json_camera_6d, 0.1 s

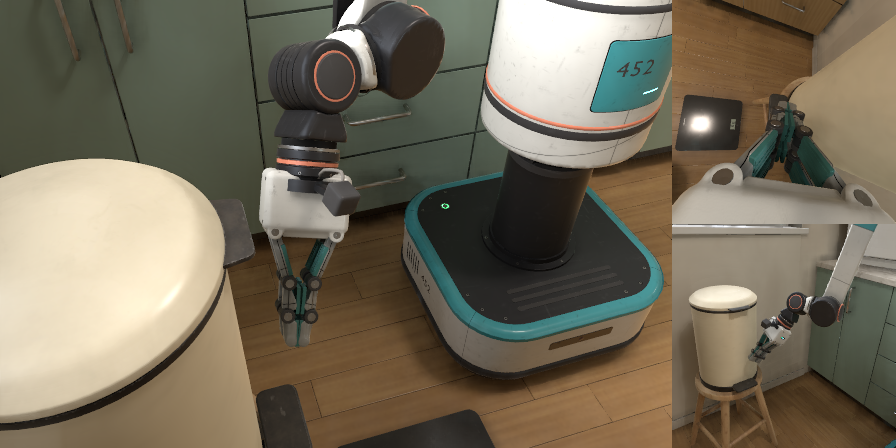R -43 104 640, -8 99 13, -97 -5 -23, 0. Camera 1138, -1 -73 -69
{"arm": {"position": [-0.043, 0.104, 0.640], "rotation": [0.223, 0.145, -0.964, -0.971, -0.053, -0.233], "gripper": 0.000}}

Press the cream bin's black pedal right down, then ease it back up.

{"arm": {"position": [-0.044, 0.121, 0.647], "rotation": [0.260, 0.148, -0.954, -0.962, -0.042, -0.269], "gripper": 0.000}}
